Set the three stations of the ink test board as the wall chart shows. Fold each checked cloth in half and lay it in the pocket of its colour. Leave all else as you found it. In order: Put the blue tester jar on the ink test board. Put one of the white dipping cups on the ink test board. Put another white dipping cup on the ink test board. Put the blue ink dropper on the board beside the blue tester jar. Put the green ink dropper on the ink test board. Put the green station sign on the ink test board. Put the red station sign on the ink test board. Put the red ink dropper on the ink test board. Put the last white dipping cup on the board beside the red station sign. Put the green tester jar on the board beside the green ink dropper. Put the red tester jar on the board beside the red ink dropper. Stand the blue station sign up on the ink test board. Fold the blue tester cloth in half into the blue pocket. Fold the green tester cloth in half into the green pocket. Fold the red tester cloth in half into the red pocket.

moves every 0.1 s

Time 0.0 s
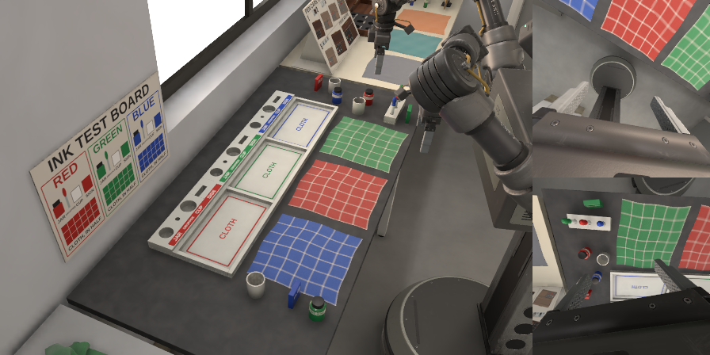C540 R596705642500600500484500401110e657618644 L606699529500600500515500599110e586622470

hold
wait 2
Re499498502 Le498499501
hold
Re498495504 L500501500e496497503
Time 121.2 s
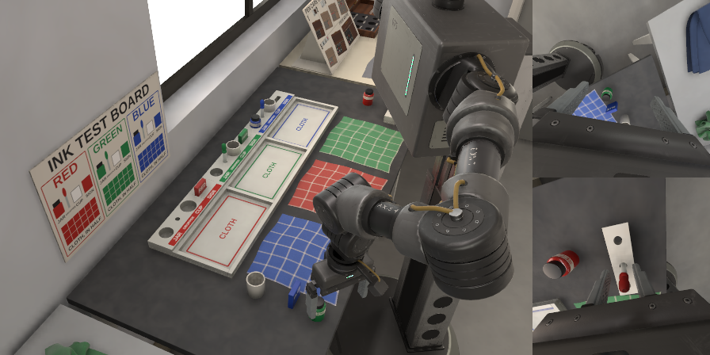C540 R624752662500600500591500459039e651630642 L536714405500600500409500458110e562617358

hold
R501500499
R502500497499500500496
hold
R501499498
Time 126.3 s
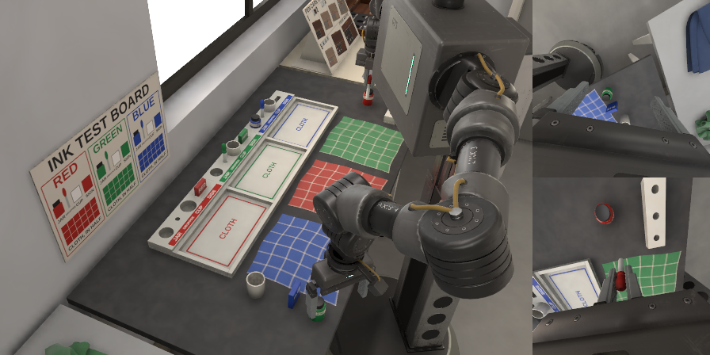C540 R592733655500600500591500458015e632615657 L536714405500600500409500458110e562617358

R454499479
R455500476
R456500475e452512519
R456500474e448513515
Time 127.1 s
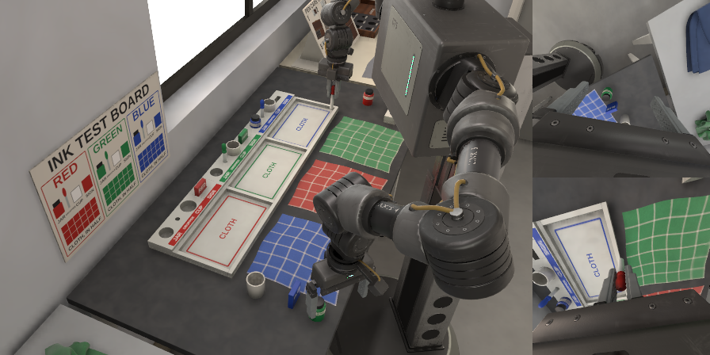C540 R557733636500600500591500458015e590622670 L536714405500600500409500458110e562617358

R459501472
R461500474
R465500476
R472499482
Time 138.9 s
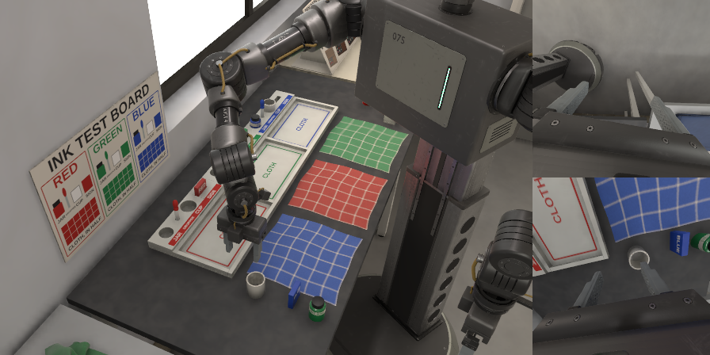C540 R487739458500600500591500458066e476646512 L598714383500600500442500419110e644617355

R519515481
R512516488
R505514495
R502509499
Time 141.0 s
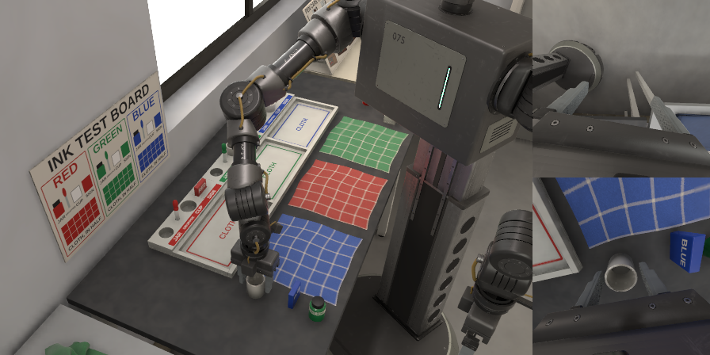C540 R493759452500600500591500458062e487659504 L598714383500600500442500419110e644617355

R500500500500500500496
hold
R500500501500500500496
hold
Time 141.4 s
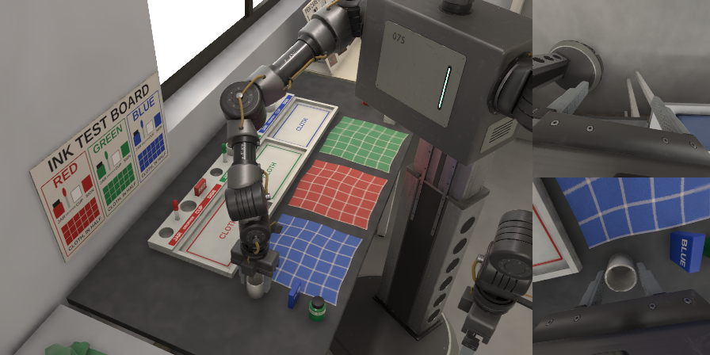C540 R493760452500600500591500458054e487659504 L598714383500600500442500419110e644617355

R500500501500500500496
hold
R500500500500500500496
hold
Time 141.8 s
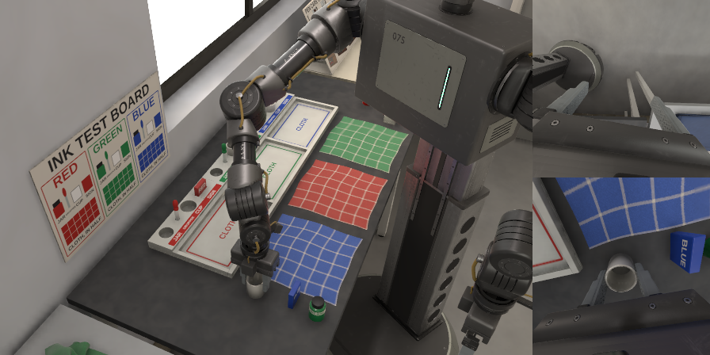C540 R493760452500600500591500458047e486659504 L598714383500600500442500419110e644617355

R500500500500500500496
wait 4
R500492500
R500483500
R499471502
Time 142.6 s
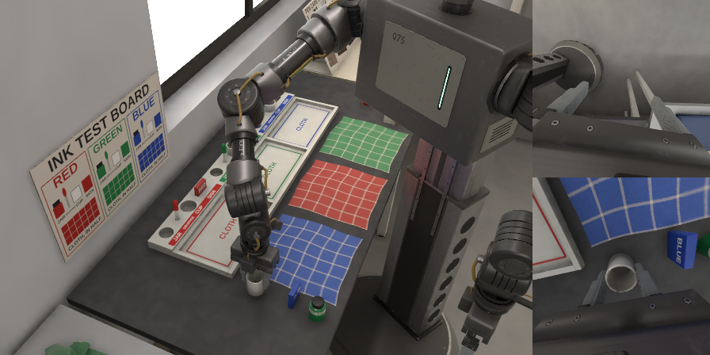C540 R493755452500600500591500458047e485657504 L598714383500600500442500419110e644617355

R498465507
R492467520e477478521
R487478535e474483533
R482488546
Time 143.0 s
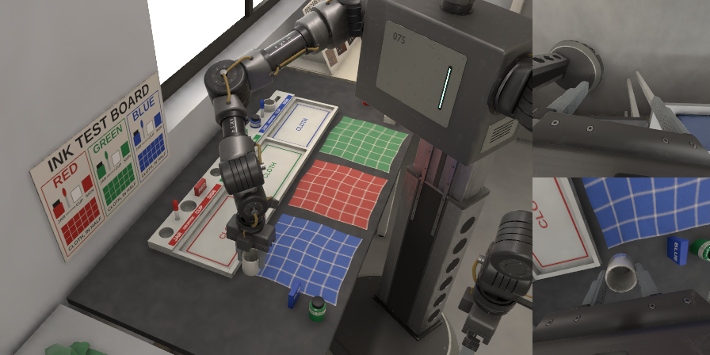C540 R490744461500600500591500458047e477650512 L598714383500600500442500419110e644617355

R481495550
R481499550
R482501550
R482500548
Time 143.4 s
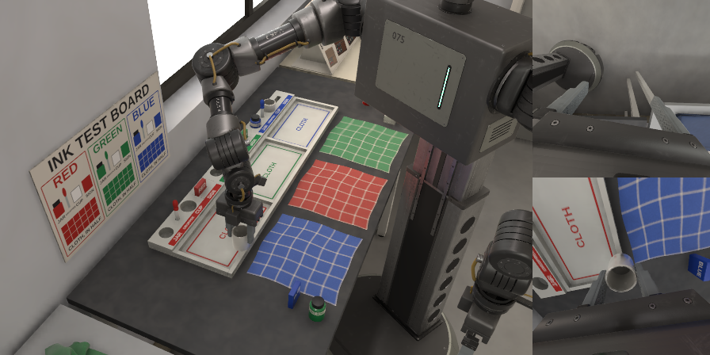C540 R482744481500600500591500458047e469649531 L598714383500600500442500419110e644617355

R480500548e487492547
R478500548
R476500547
R474500546
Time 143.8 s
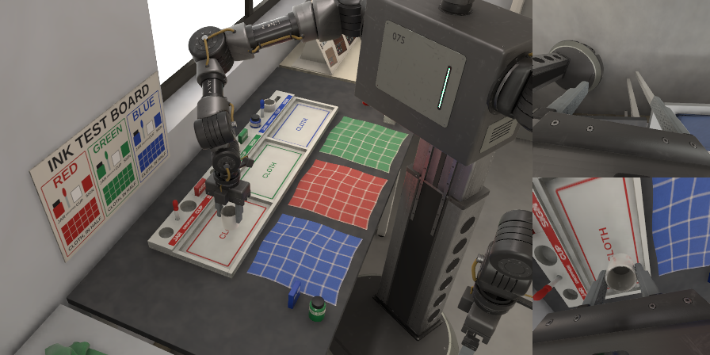C540 R474744499500600500591500458047e465646550 L598714383500600500442500419110e644617355

R471500543
R467500540
R463500537e500491532
R459500532e500490524
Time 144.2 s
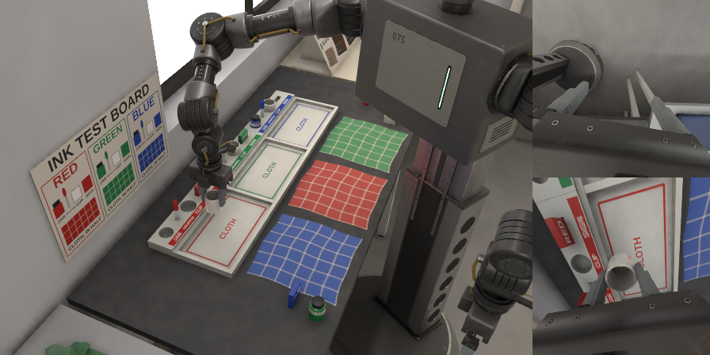C540 R461744515500600500591500458047e464644565 L598714383500600500442500419110e644617355

R456501526e500491515
R457503521
R462505517
R472508513
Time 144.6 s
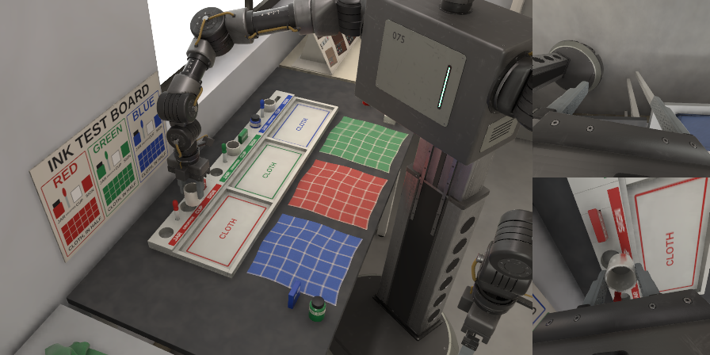C540 R445746523501600500591499458047e465642569 L598714383500600500442500419110e644617355

R482510509
R491510504
R497508501
R500505500
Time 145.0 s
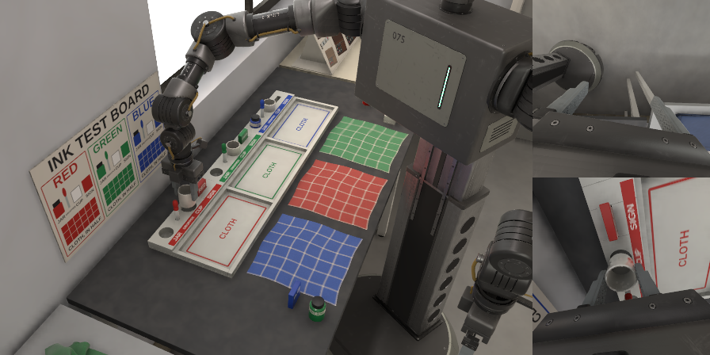C540 R441749525500600500591500458047e465644568 L598714383500600500442500419110e644617355

hold
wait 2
R500500500
R501502501
R501503501
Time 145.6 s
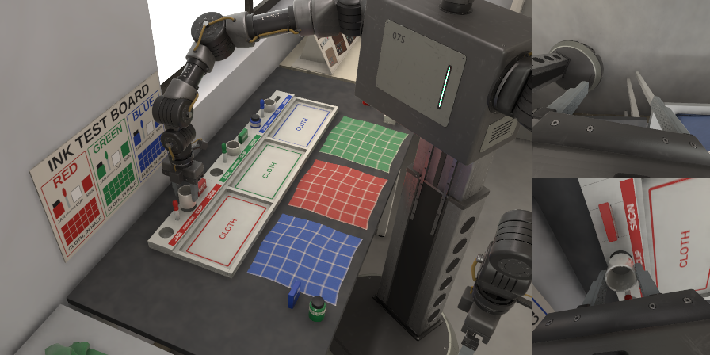C540 R442750525500600500591500458047e465644568 L598714383500600500442500419110e644617355

R501504501
R500504501
R500505500
R500505500
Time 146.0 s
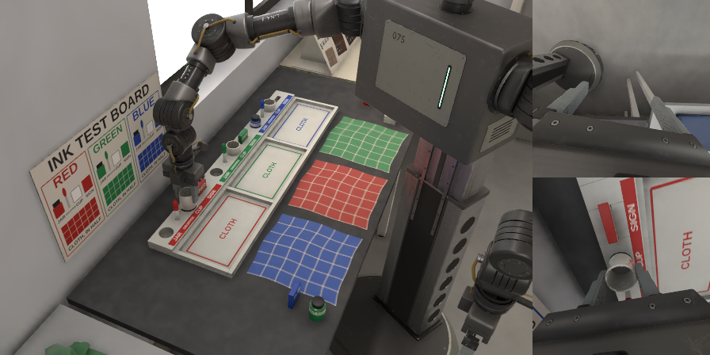C540 R442752525500600500591500458047e465645568 L598714383500600500442500419110e644617355

R501506500
R501506500
R500506500
R500505500
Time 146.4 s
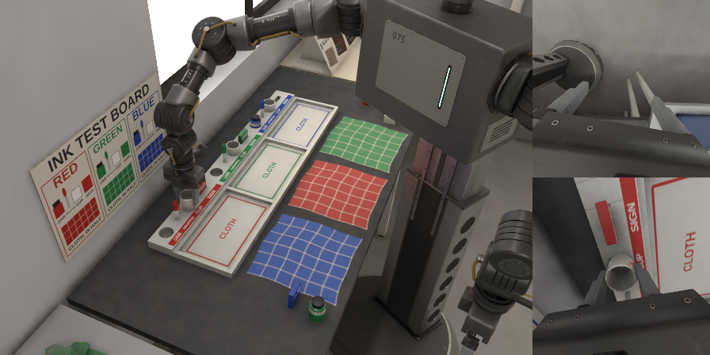C540 R442754525500600500591500458047e466647567 L598714383500600500442500419110e644617355

R500505500
R500505500
R500506500
R500506501
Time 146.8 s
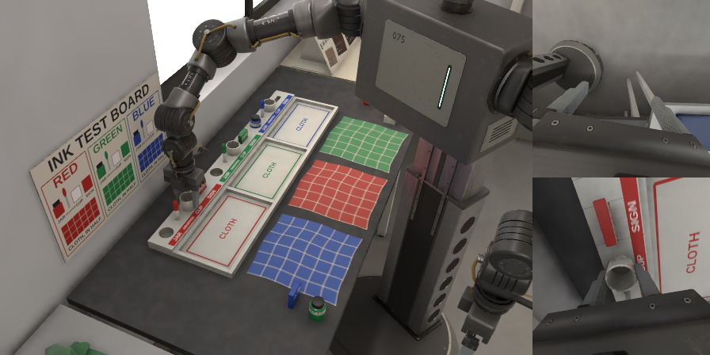C540 R442757525500600500591500458047e466648566 L598714383500600500442500419110e644617355

R500506500
R500505500
R501505500
R501504500
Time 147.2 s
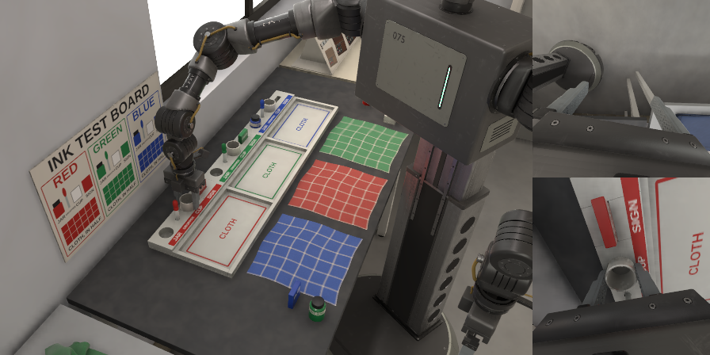C540 R442758525500600500591500458047e466650565 L598714383500600500442500419110e644617355

R500500500
hold
hold
hold
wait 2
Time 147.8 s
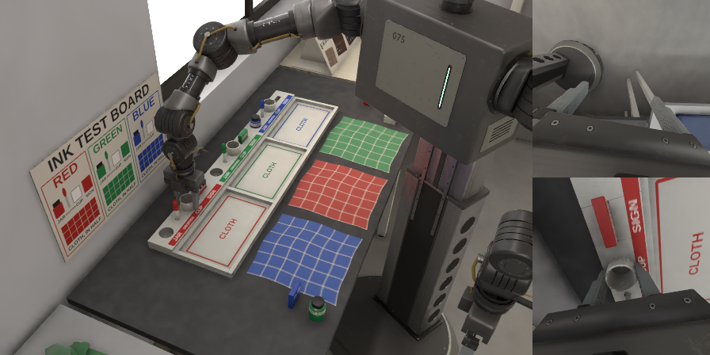C540 R442758525500600500591500458047e466650565 L598714383500600500442500419110e644617355

R501500500500500500517
hold
hold
hold
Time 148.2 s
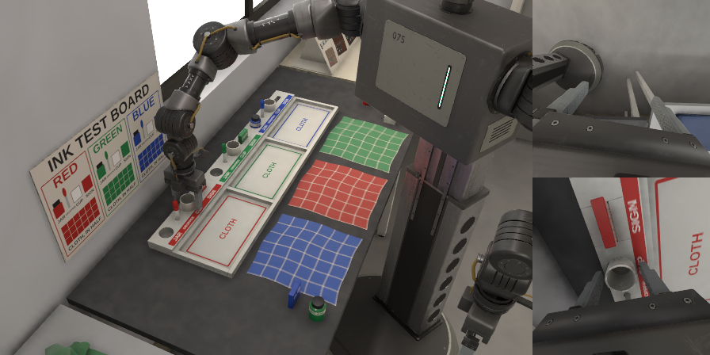C540 R442758525500600500591500458064e466650566 L598714383500600500442500419110e644617355

hold
hold
R500493500
R500481500
R499470500
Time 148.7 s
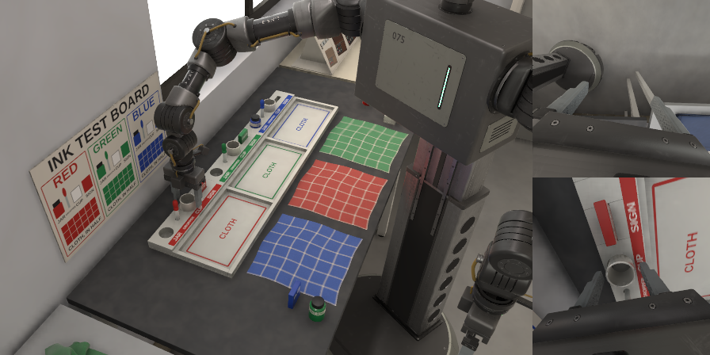C540 R442754525500600500591500458064e466648567 L598714383500600500442500419110e644617355

R499467500
R500474501
R501486501
hold
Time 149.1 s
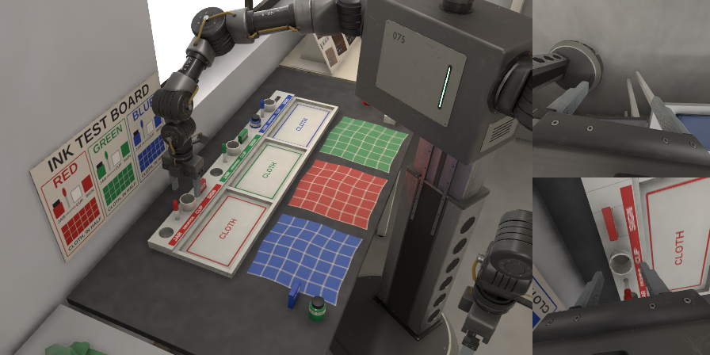C540 R442745525500600500591500458064e465642571 L598714383500600500442500419110e644617355

hold
hold
R505500494
R512499488
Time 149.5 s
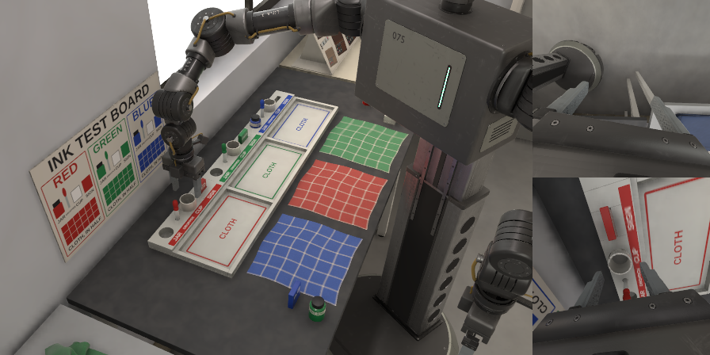C540 R443745524500600500591500458064e465642570 L598714383500600500442500419110e644617355

R521499479
R527499474e499503486
R532500468e499502481
R535499465e499504475
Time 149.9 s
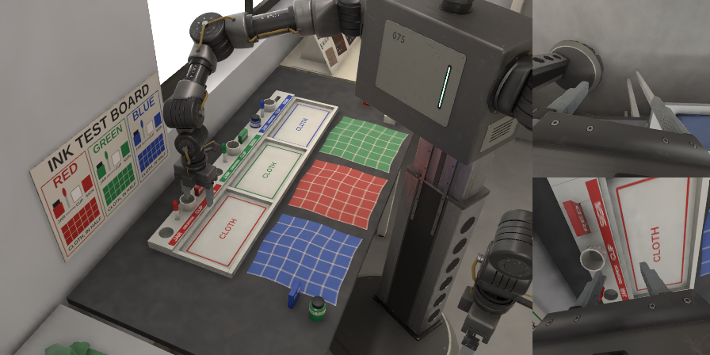C540 R453745513500600500591500458064e464643565 L598714383500600500442500419110e644617355

R537499464e500506472
R537499464500499500497e501507470
R537499463e502507468
R537499463e503506465
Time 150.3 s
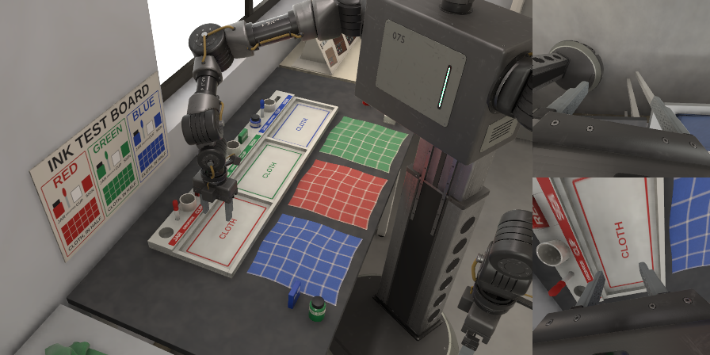C540 R468744498500600500591500459061e465646553 L598714383500600500442500419110e644617355

R536498464e505507464
R537498463e507508463
R537499463e509508461
R537499463
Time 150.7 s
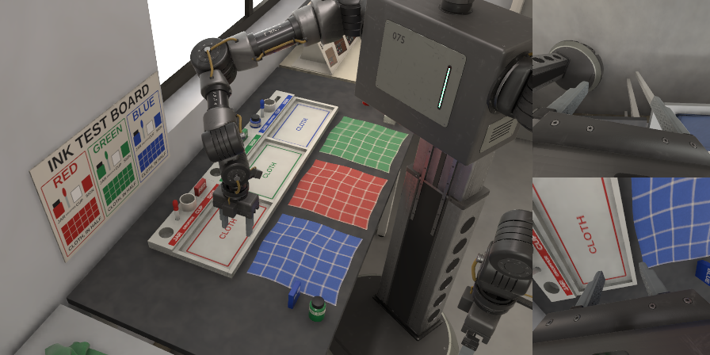C540 R482744484500600500591500459061e467649538 L598714383500600500442500419110e644617355

R537499464
R537499463500500499497e515502456
R537499464e517500455
R537498463e518495455
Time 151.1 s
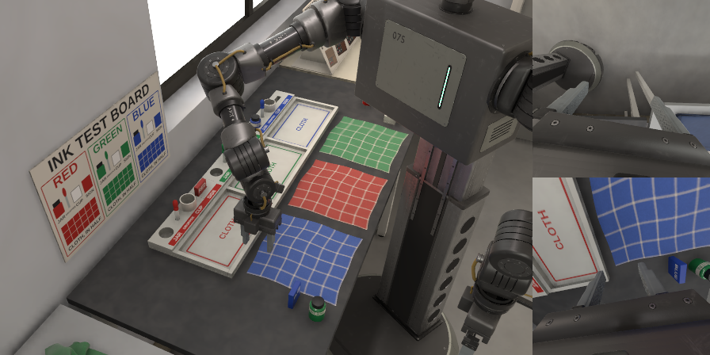C540 R497744469501600500591500458058e473650522 L598714383500600500442500419110e644617355

R538499463e521494454
R536499464e524497456
R537499464e527500458
R537498464
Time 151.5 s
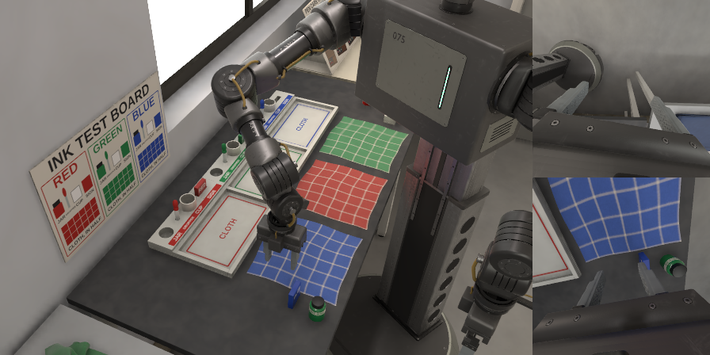C540 R511743455501600500591500458058e482649504 L598714383500600500442500419110e644617355

R537498463
R536499464
R533500468
R529501471
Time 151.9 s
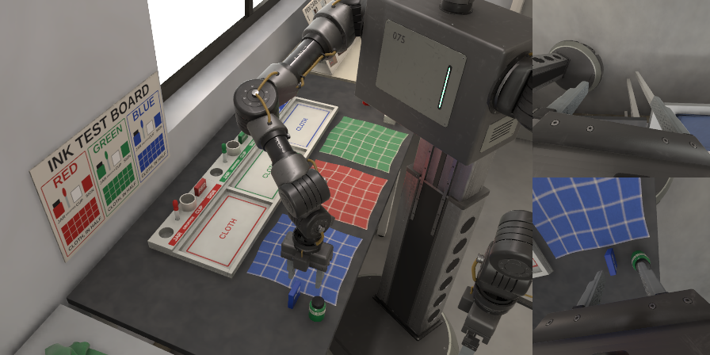C540 R525743441501600500591500458058e494650490 L598714383500600500442500419110e644617355

R523502477
R517502483
R511503490
R506503495
